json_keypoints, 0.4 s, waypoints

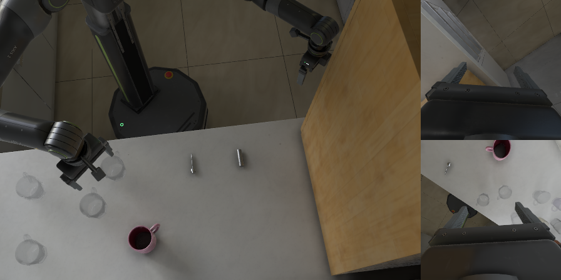R 390 -486 351, 0 0 -100, 0 -100 0, 110. L 641 234 173, 0 0 -100, 0 100 0, 110. Camera 868 -528 1359, -26 27 -93, 78 62 -4
{"right": {"points": [390.5, -486.2, 470.8, 390.2, -421.0, 350.9, 390.2, -551.0, 350.7]}, "left": {"points": [641.2, 233.7, 292.6, 641.1, 298.9, 172.6, 641.1, 168.9, 172.5]}}

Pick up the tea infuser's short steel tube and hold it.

{"right": {"points": [395.5, -481.3, 464.4, 397.2, -436.3, 344.4, 395.7, -526.2, 344.4]}, "left": {"points": [640.2, 232.6, 292.1, 640.7, 276.1, 171.6, 641.4, 186.2, 172.7]}}
